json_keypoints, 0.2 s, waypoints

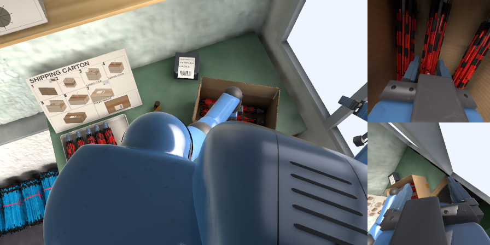R 595 -209 446, 53 34 -78, 12 -94 -33, 94. L 553 157 27, 4 -12 -99, -95 -31 0, 47. Base. Camera -58 82 1416, 32 17 -93, 47 -88 0
{"right": {"points": [530.9, -249.8, 539.2, 587.8, -155.7, 464.7, 601.7, -262.5, 427.5]}, "left": {"points": [548.4, 170.7, 145.7, 520.8, 146.3, 26.6, 584.8, 167.4, 26.5]}, "base": [0.0, 0.0, 0.000]}

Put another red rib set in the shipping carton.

{"right": {"points": [530.7, -250.5, 539.9, 587.0, -155.9, 465.6, 600.6, -262.4, 427.5]}, "left": {"points": [547.7, 170.2, 156.2, 520.3, 146.0, 37.2, 583.8, 166.8, 37.1]}, "base": [0.1, 0.0, 0.000]}
